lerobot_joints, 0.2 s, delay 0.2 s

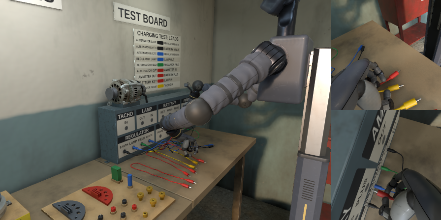R joints 38 10 -36 85 23 -93 142, 622 -55 162, 41 64 -65, -2 -71 -71, 1, tips 18 35 106, 19 57 108, 6 45 63, -10 43 56, -22 42 51. L joints 38 48 -66 84 101 -74 -73, 374 217 36, -32 5 -95, 17 99 0, 9, tips 17 -30 107, 18 -64 108, 6 -44 74, -10 -40 66, -22 -39 60. Torso joints 811. Base. Camera -129 1115 496, 59 -78 -21, -80 -60 0
{"right_j1.pos": 38.1, "right_j2.pos": 9.6, "right_j3.pos": -35.5, "right_j4.pos": 84.8, "right_j5.pos": 22.7, "right_j6.pos": -92.7, "right_j7.pos": 141.9, "right_grip.pos": 1, "right_thumb_x.pos": 17.7, "right_thumb_y.pos": 35.5, "right_thumb_z.pos": 105.7, "right_index_x.pos": 18.6, "right_index_y.pos": 57.0, "right_index_z.pos": 107.6, "right_middle_x.pos": 6.3, "right_middle_y.pos": 45.1, "right_middle_z.pos": 63.0, "right_ring_x.pos": -9.8, "right_ring_y.pos": 43.4, "right_ring_z.pos": 55.6, "right_little_x.pos": -22.1, "right_little_y.pos": 42.1, "right_little_z.pos": 50.9, "left_j1.pos": 38.0, "left_j2.pos": 47.6, "left_j3.pos": -66.3, "left_j4.pos": 83.8, "left_j5.pos": 101.1, "left_j6.pos": -74.2, "left_j7.pos": -72.6, "left_grip.pos": 10, "left_thumb_x.pos": 17.0, "left_thumb_y.pos": -29.7, "left_thumb_z.pos": 106.6, "left_index_x.pos": 17.9, "left_index_y.pos": -64.3, "left_index_z.pos": 107.9, "left_middle_x.pos": 6.3, "left_middle_y.pos": -43.6, "left_middle_z.pos": 74.1, "left_ring_x.pos": -9.8, "left_ring_y.pos": -40.0, "left_ring_z.pos": 66.2, "left_little_x.pos": -21.6, "left_little_y.pos": -38.6, "left_little_z.pos": 59.7, "t1.pos": 811.5, "forward.pos": 0.0, "left.pos": 0.0, "turn_left.pos": 0.0}

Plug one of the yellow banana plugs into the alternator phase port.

{"right_j1.pos": 38.8, "right_j2.pos": 9.4, "right_j3.pos": -35.3, "right_j4.pos": 83.6, "right_j5.pos": 23.1, "right_j6.pos": -92.8, "right_j7.pos": 141.4, "right_grip.pos": 0, "right_thumb_x.pos": 19.0, "right_thumb_y.pos": 46.8, "right_thumb_z.pos": 99.0, "right_index_x.pos": 20.3, "right_index_y.pos": 45.7, "right_index_z.pos": 101.3, "right_middle_x.pos": 6.3, "right_middle_y.pos": 45.2, "right_middle_z.pos": 63.1, "right_ring_x.pos": -9.9, "right_ring_y.pos": 43.6, "right_ring_z.pos": 55.4, "right_little_x.pos": -21.6, "right_little_y.pos": 41.4, "right_little_z.pos": 51.2, "left_j1.pos": 37.1, "left_j2.pos": 48.8, "left_j3.pos": -65.6, "left_j4.pos": 85.2, "left_j5.pos": 101.2, "left_j6.pos": -72.0, "left_j7.pos": -70.7, "left_grip.pos": 13, "left_thumb_x.pos": 17.0, "left_thumb_y.pos": -27.7, "left_thumb_z.pos": 106.6, "left_index_x.pos": 16.9, "left_index_y.pos": -66.3, "left_index_z.pos": 107.9, "left_middle_x.pos": 6.2, "left_middle_y.pos": -43.6, "left_middle_z.pos": 74.3, "left_ring_x.pos": -9.9, "left_ring_y.pos": -39.9, "left_ring_z.pos": 66.2, "left_little_x.pos": -21.4, "left_little_y.pos": -38.6, "left_little_z.pos": 59.7, "t1.pos": 811.5, "forward.pos": 0.0, "left.pos": 0.0, "turn_left.pos": 0.0}
